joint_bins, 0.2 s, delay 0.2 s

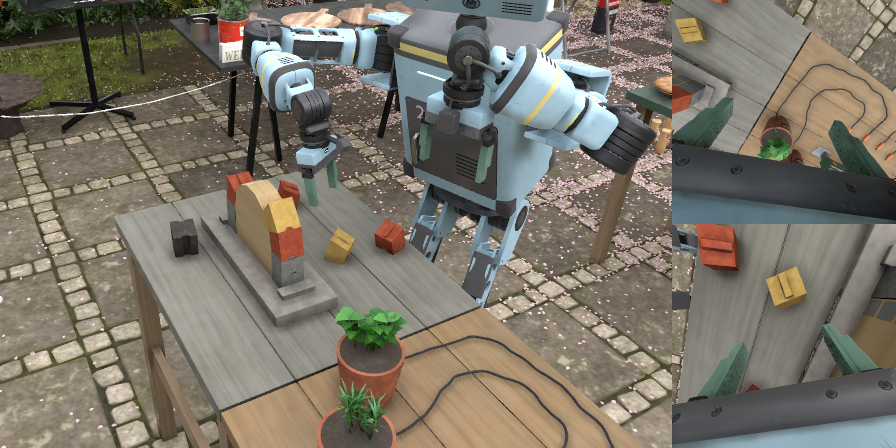R joints 115 39 -102 113 -81 73 -32, 421 -123 999, -4 16 -99, 97 24 0, 86. L joints 120 41 -72 96 104 -115 60, 458 224 1219, 0 0 -100, 0 100 0, 110. Torso joints 476. Base. Camera 1400 750 1771, -64 -54 -55, -66 75 3

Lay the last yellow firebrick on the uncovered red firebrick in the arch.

117 118 126 118 122 121 120 199 128 128 128 128 128 128 128 255 128 128 128 128
